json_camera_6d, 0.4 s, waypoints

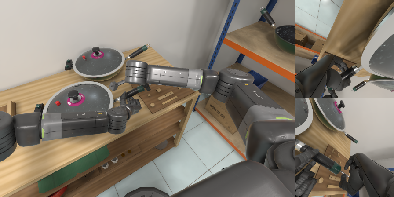R 1 -63 682, 38 48 79, -22 -78 59, 6, tips 17 31 107, 19 60 108, 6 44 71, -10 41 63, -22 40 57. L -96 -8 695, -13 -74 65, -46 -54 -71, 24, tips 15 -27 124, 24 -66 125, 7 -65 125, -10 -43 55, -22 -42 51. Base. Head -22 50. Camera 633, 0 -64 -77
{"right": {"position": [0.001, -0.063, 0.682], "rotation": [-0.896, 0.401, 0.192, -0.223, -0.778, 0.588], "gripper": 0.006, "thumb": [0.017, 0.031, 0.107], "index": [0.019, 0.060, 0.108], "middle": [0.006, 0.044, 0.071], "ring": [-0.010, 0.041, 0.063], "little": [-0.022, 0.040, 0.057]}, "left": {"position": [-0.096, -0.008, 0.695], "rotation": [-0.878, 0.395, 0.270, -0.460, -0.538, -0.707], "gripper": 0.024, "thumb": [0.015, -0.027, 0.124], "index": [0.024, -0.066, 0.125], "middle": [0.007, -0.065, 0.125], "ring": [-0.010, -0.043, 0.055], "little": [-0.022, -0.042, 0.051]}, "base": [0.000, 0.000, 0.000], "head": [-0.385, 0.871]}

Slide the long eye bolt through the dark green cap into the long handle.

{"right": {"position": [-0.001, -0.064, 0.680], "rotation": [-0.890, 0.406, 0.206, -0.219, -0.778, 0.588], "gripper": 0.006, "thumb": [0.018, 0.031, 0.106], "index": [0.018, 0.062, 0.108], "middle": [0.006, 0.044, 0.074], "ring": [-0.010, 0.040, 0.066], "little": [-0.021, 0.039, 0.059]}, "left": {"position": [-0.096, -0.009, 0.695], "rotation": [-0.872, 0.405, 0.274, -0.469, -0.534, -0.704], "gripper": 0.009, "thumb": [0.017, -0.043, 0.119], "index": [0.023, -0.060, 0.124], "middle": [0.005, -0.055, 0.122], "ring": [-0.010, -0.043, 0.056], "little": [-0.021, -0.042, 0.051]}, "base": [0.000, 0.001, 0.000], "head": [-0.385, 0.871]}
